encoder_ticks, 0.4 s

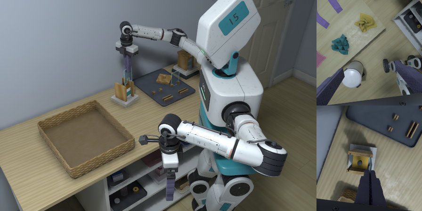R joints 89 66 -72 77 -94 106 -39, 483 -483 229, 0 0 -100, -76 65 0, 2. L joints -3 112 17 115 116 -93 29, 345 397 292, 0 0 -100, 0 -100 0, 128. Torso joints 381. Base. Camera 452 1139 1196, -7 -79 -60, -100 8 2
3057,2797,1224,2924,975,3251,1609,2,2018,3320,2245,3351,3365,987,2380,128,381,0,0,2048

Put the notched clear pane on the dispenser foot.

3044,2801,1222,2932,975,3237,1612,0,2018,3320,2245,3351,3365,987,2380,128,381,0,0,2048
